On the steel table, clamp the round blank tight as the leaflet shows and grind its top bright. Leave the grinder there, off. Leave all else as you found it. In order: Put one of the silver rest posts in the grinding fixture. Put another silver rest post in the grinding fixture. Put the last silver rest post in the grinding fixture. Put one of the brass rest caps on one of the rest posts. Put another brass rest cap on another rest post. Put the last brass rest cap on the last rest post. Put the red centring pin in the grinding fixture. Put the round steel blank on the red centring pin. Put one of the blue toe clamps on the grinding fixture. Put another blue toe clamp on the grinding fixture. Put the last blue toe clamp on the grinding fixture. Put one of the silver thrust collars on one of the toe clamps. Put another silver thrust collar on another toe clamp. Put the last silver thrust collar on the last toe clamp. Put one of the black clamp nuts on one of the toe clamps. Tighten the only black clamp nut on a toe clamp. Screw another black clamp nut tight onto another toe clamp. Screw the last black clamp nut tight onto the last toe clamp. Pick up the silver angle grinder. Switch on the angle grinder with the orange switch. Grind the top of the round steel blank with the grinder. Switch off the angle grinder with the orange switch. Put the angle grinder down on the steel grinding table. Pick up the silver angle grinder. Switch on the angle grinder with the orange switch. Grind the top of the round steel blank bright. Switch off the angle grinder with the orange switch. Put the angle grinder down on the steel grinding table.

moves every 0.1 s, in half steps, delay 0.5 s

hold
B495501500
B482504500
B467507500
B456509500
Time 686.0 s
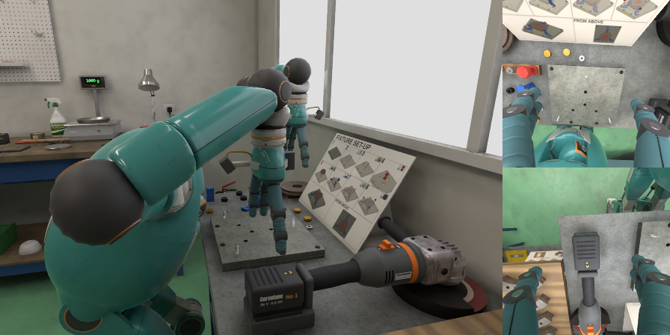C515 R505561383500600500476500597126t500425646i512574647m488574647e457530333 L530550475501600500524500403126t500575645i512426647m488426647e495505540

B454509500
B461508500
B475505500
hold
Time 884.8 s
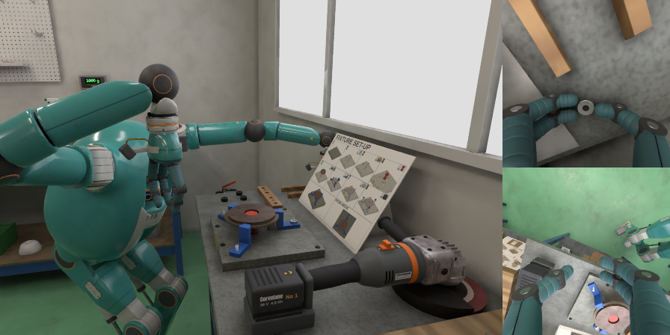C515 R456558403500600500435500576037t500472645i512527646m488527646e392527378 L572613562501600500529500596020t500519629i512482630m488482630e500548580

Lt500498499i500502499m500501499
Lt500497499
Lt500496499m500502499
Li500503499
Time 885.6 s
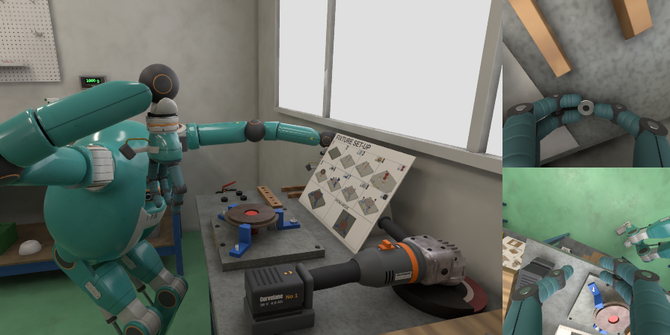C515 R456558403500600500435500576037t500472645i512527646m488527646e392527378 L573613562501600500529500596015t500518629i512485630m488487630e500548580

L500484506i500507497m500506497
L497476511t500493497m500507497
L491474525
L482472536500502500500
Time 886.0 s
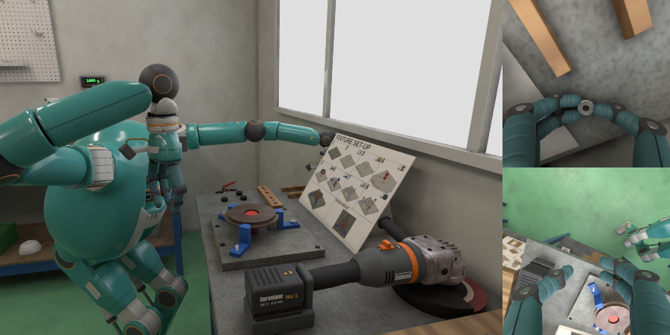C515 R456558403500600500435500576037t500472645i512527646m488527646e392527378 L572613562500600500529500596014t500517629i512485630m488487630e500548580

L468456525500508500500
L456438503500514500500
L448422477500518500500
L446414460500520500500
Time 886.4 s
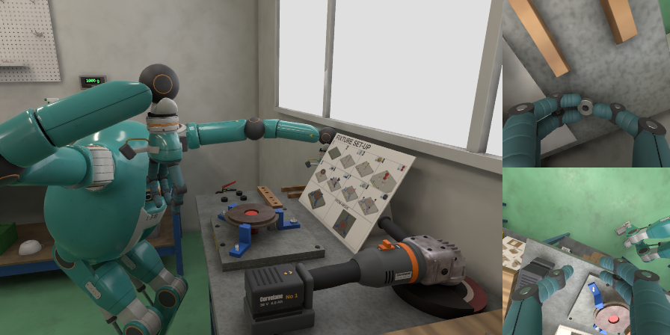C515 R456558403500600500435500576037t500472645i512527646m488527646e392527378 L572609564500600500529500596013t500516628i512486631m488487631e500546582

L446412455500520500500
L447410456500520503500
L447410456500520503500
L447412453499522501500e486458497
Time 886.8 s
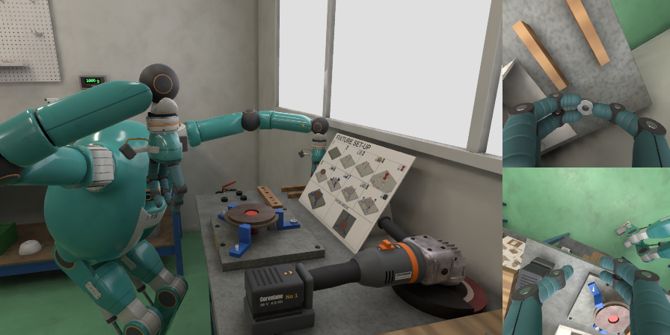C515 R456558403500600500435500576037t500472645i512527646m488527646e392527378 L564598568501600500536500593013t500516628i512486631m488487631e495538594

L445418450500522500500e487458493
L442426448501522501500e490464487
L439450436500524503500e496474482
L438472423500524503500e501480475
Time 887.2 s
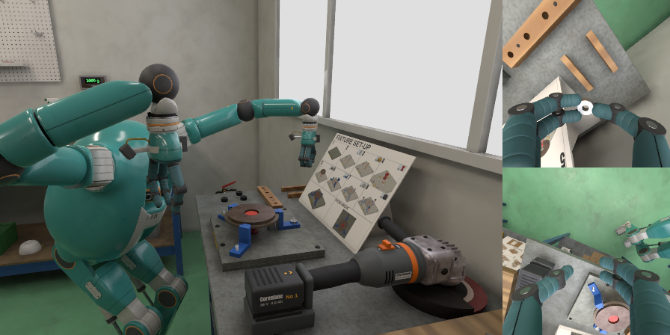C515 R456558403500600500435500576037t500472645i512527646m488527646e392527378 L551576557501600500551500586013t500516628i512486631m488487631e490526599

L436488415500526500500
L433496409500528500500
L432500408499528501500
L433500406499528501500
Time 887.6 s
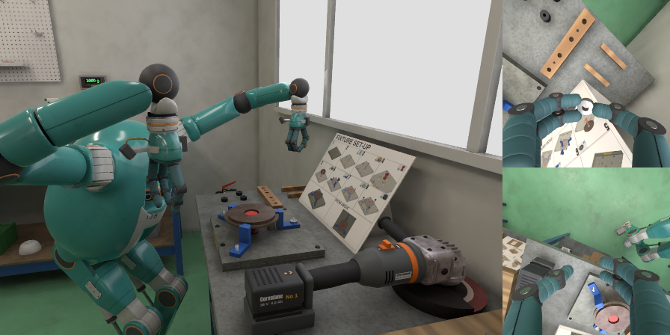C515 R456558403500600500435500576037t500472645i512527646m488527646e391527378 L540561547501600500564499577013t500516628i512486631m488487631e488519598

L435500408500528500500
L433500409500528500500e506484436
L435500408499528501500e503484431
L436500406499528501500t500494498i500508496m500507496
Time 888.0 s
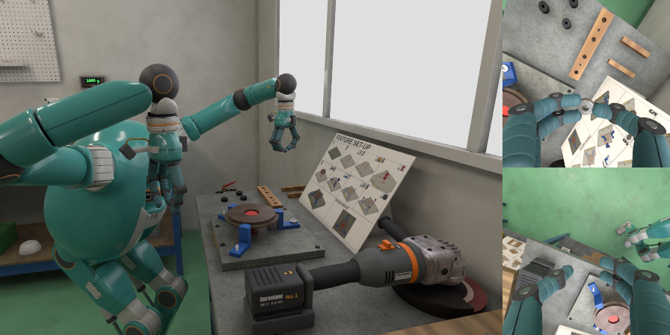C515 R456558403500600500435500576037t500472645i512527646m488527646e392527378 L526559527501600500578499563013t500516628i512486631m488487631e489516592

L442500404499528501500
L446500400499528501500
L450500398500528500500
L450500398500528500500
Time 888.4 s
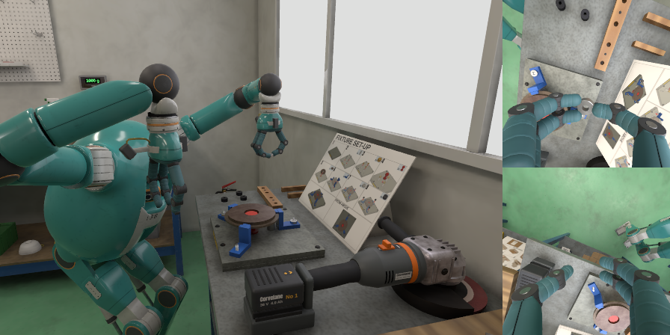C515 R456558403500600500435500576037t500472645i512527646m488527646e392527378 L511559507501600500590499545013t500516628i512486631m488487631e490513579

L452502397500528500500
L453502398497528500500
L456506401497528500500
L460512408500526500500
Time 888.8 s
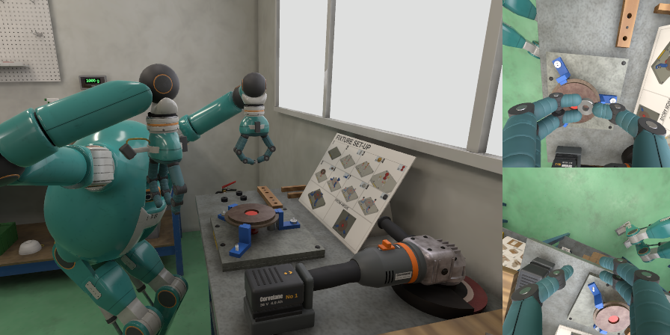C515 R456558403500600500435500576037t500472645i512527646m488527646e392527378 L497559482500600500598500522013t500516629i512486631m488487631e490512556

L474532426500522500500
L489550442499518499500
L504566455497514500500
L510572461497514500500
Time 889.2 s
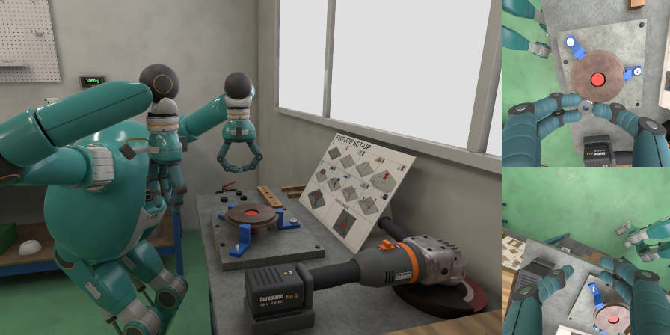C515 R456558403500600500435500576037t500472645i512527646m488527646e392527378 L489559463500600500600500503013t500516629i512486631m488487631e485513539

L512576464499514499500
L509576463499512499500
L508574465500512500500
L508568468500512500500
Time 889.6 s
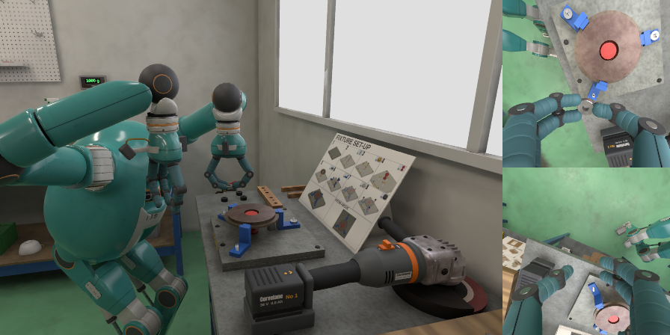C515 R456558403500600500435500576037t500472645i512527646m488527646e392527378 L484569446500600500599500486013t500516629i512486631m488487631e478520520

L506548475499508499500
L505528485499506499500
L503514494
L501508499
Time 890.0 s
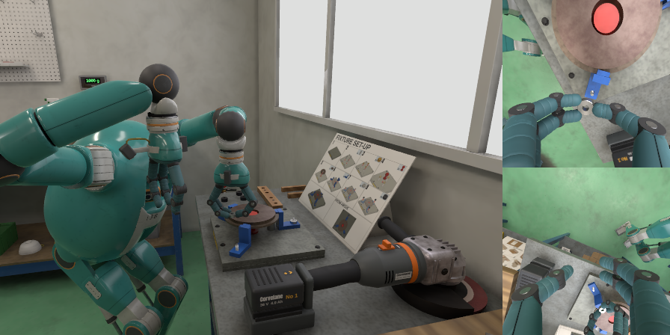C515 R456558403500600500435500576037t500472645i512527646m488527646e392527378 L486586438500600500597500476013t500516629i512486631m488487631e475531512

hold
hold
hold
L501506501501500504500
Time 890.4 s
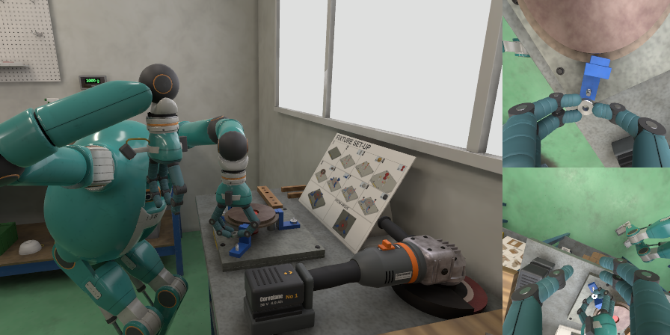C515 R456558403500600500435500576037t500472645i512527646m488527646e392527378 L487594434500600500596500471013t500516629i512486631m488487631e473536508

L503512503501500510500
L506516503502500514500t500495499i500508495
L507518504504500513500
L503518503503500509500
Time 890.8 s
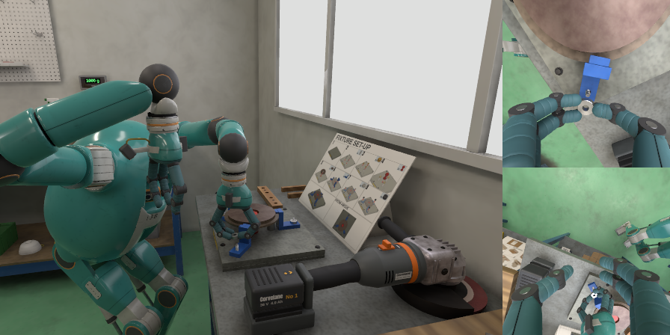C515 R456558403500600500435500576037t500472645i512527646m488527646e392527378 L488594434500600500596500471013t500516629i512486631m488487631e473537508

L500516500501500504500
L500516500
L500518500
L501518501
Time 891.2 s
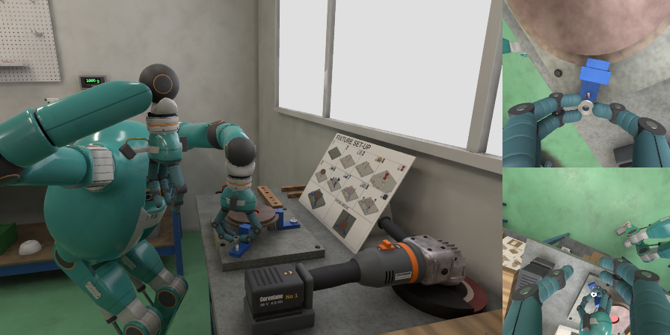C515 R456558403500600500435500576037t500472645i512527646m488527646e392527378 L489597435492600501596508472013t500517629i512486631m488487631e472540506

L500520500
hold
L500506500
hold
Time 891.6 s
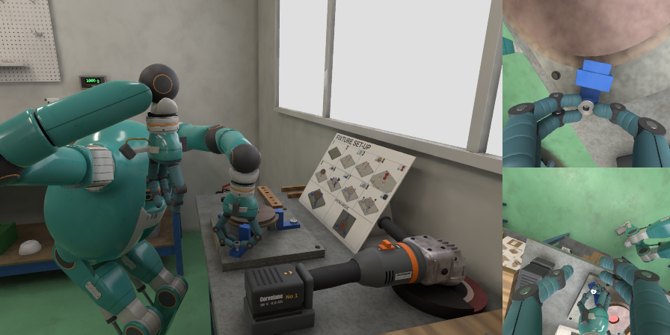C515 R456558403500600500435500576037t500472645i512527646m488527646e392527378 L489601435489599502595511472013t500517630i512486630m488487631e471544505

hold
Lt500497500i500504498m500504498
Lt500500501i500501500m500501500
Lt500502500i500499500m500499500
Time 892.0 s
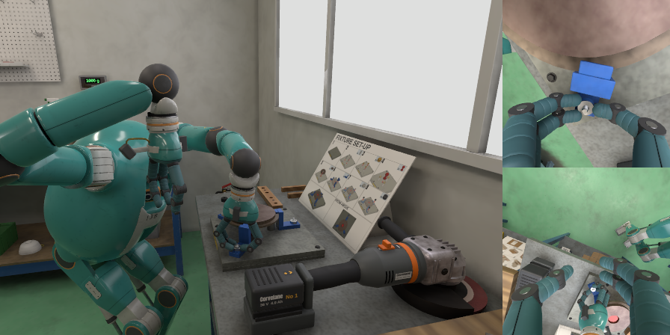C515 R456558403500600500435500576037t500472645i512527646m488527646e392527378 L489603435490599502595510472013t500516629i512486630m488487631e471544505

Lt500503500i500497500m500497500
Lt500505501i500496500m500496500
Lt500506502i500495500m500493500
Lt500507503
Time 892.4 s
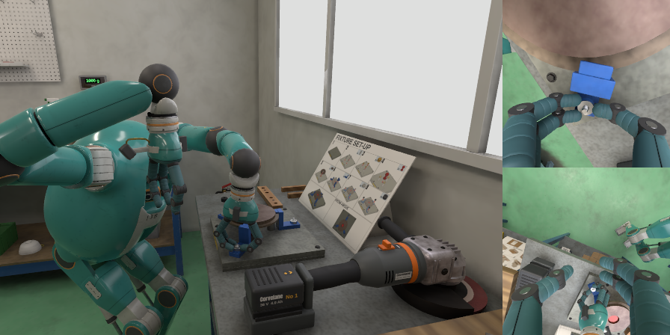C515 R456558403500600500435500576037t500472645i512527646m488527646e392527378 L489603435490599502595510472013t500516629i512485631m488487631e471544505

Lt500507503
L500504500t500507503
Lt500507503
L501496499
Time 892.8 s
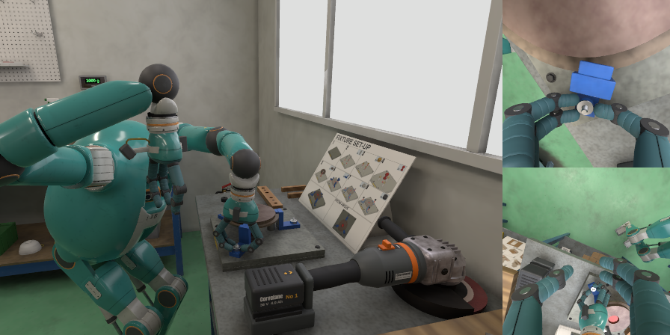C515 R456558403500600500435500576037t500472645i512527646m488527646e392527378 L489603435490599502595511471018t500518628i512482631m488484631e471545505

L501482499t500506504
L500464500t500500501
L499444501t500496499
L500440500
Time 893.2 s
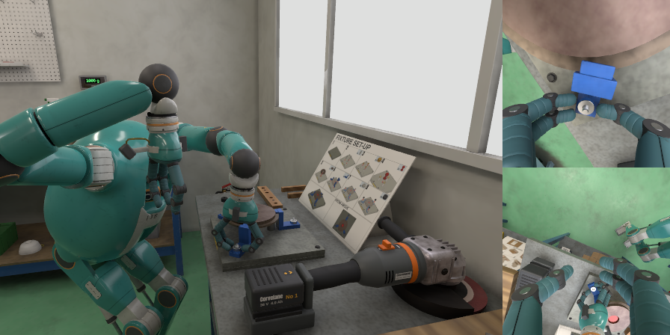C515 R456558403500600500435500576037t500472645i512527646m488527646e392527378 L488603435490599502595511471026t500522628i512479631m488479631e471545505

L500454500t500497499
L500472500
Lt500499500
hold
